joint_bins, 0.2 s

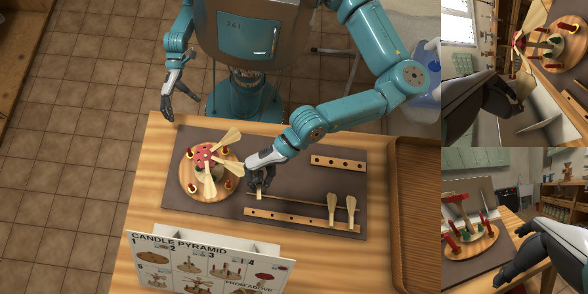R joints -28 0 -3 144 6 -49 52, 367 -168 86, 46 59 -66, 81 -59 4, 96, tips 15 -12 123, 21 106 124, 4 106 125. L joints 87 42 -76 100 62 -50 -28, 618 130 237, 63 15 -76, -22 97 1, 1, tips 15 -35 124, 16 -56 126, 7 -45 63. Torso joints 302. Base. Camera 793 92 1034, -32 -10 -94, -23 97 -3

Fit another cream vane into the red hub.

128 128 128 128 128 128 128 255 128 128 128 128 128 128 128 128 128 132 108 130 139 105 105 168 0 128 128 128 128 128 128 128 128 128 128 128 128 128
